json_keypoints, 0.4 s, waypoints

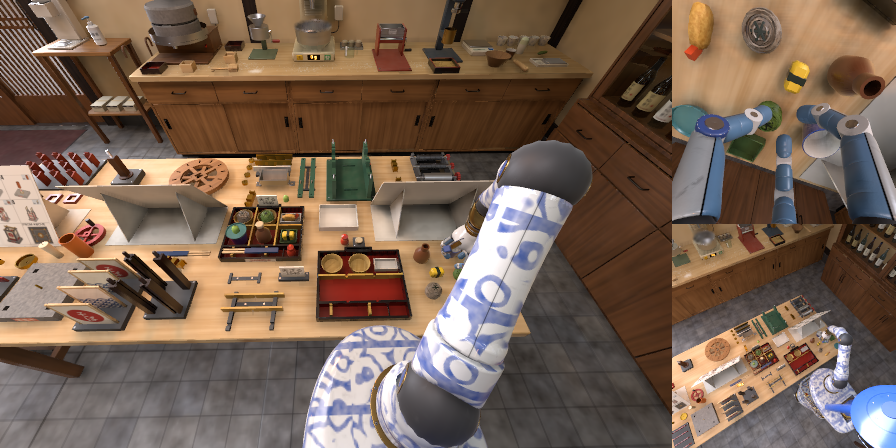R 452 -246 107, -1 1 -100, 100 -4 -1, 30, tips 0 -23 147, 20 12 147, -20 12 146. Base. Camera 17 149 825, 63 -2 -77, -3 -100 0
{"arm": {"points": [453.0, -247.4, 226.8, 426.5, -244.7, 107.1, 477.0, -246.6, 106.5], "thumb": [0.0, -22.9, 146.9], "index": [20.3, 11.7, 146.5], "middle": [-20.3, 11.7, 146.5]}, "base": [0.0, 0.0, 0.000]}

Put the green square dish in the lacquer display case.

{"arm": {"points": [456.3, -369.6, 203.3, 430.4, -368.5, 83.4, 480.9, -371.6, 83.1], "thumb": [0.0, -22.5, 146.9], "index": [19.9, 11.3, 146.5], "middle": [-20.4, 11.8, 146.4]}}
